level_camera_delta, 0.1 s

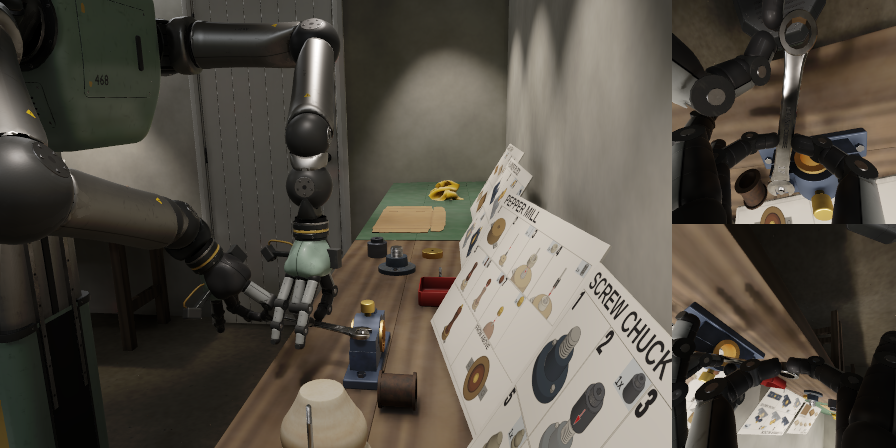R -141 359 905, 52 81 26, -73 27 62, 4, tips 0 -12 129, 23 102 129, 0 10 131, -23 101 131. L -53 356 871, -2 100 -6, 50 6 87, 11, tips 0 16 129, 23 -78 145, 0 -12 132, -23 -78 145. Base. Camera 435, -1 21 98, 100 4 0

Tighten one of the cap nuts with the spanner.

R503499502500500500502t500500500i500500500m500501501r500503497 L500500500500500500489t500492496i500500500m500516489r500500500 B500500500
